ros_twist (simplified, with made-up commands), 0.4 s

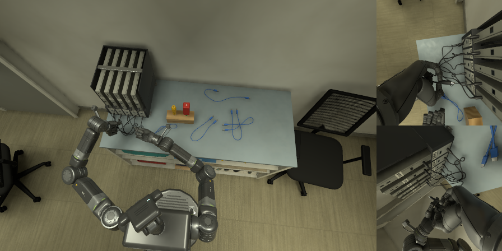R 544 239 217, 12 87 48, 41 40 -82, 12, tips 18 28 106, 17 66 108, 6 43 74, -10 41 66, -21 39 60. L 569 335 184, 47 -59 -66, 22 -64 73, 0, tips 17 -40 105, 25 -53 107, 6 -45 63, -11 -43 56, -22 -42 51. Base. Camera 157 -118 1354, 35 3 -93, 9 -100 1

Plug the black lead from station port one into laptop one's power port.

right_twist: {linear: {x: 0.000, y: 0.001, z: 0.000}, angular: {x: 0.01, y: 0.00, z: 0.00}}
right_gripper: {position: 0.012}
right_thumb: {thumb_x: 0.000, thumb_y: 0.000, thumb_z: 0.000}
right_index: {index_x: 0.000, index_y: 0.000, index_z: 0.000}
right_middle: {middle_x: 0.000, middle_y: 0.000, middle_z: 0.000}
right_ring: {ring_x: 0.000, ring_y: 0.000, ring_z: 0.000}
right_little: {little_x: 0.000, little_y: 0.000, little_z: 0.000}
left_twist: {linear: {x: -0.106, y: -0.084, z: 0.088}, angular: {x: -0.79, y: 0.00, z: -0.55}}
left_gripper: {position: 0.000}
left_thumb: {thumb_x: 0.000, thumb_y: 0.000, thumb_z: 0.000}
left_index: {index_x: 0.000, index_y: 0.000, index_z: 0.000}
left_middle: {middle_x: 0.000, middle_y: 0.000, middle_z: 0.000}
left_ring: {ring_x: 0.000, ring_y: 0.000, ring_z: 0.000}
left_little: {little_x: 0.000, little_y: 0.000, little_z: 0.000}
cmd_vel: {linear: {x: 0.000, y: 0.000}, angular: {z: 0.000}}
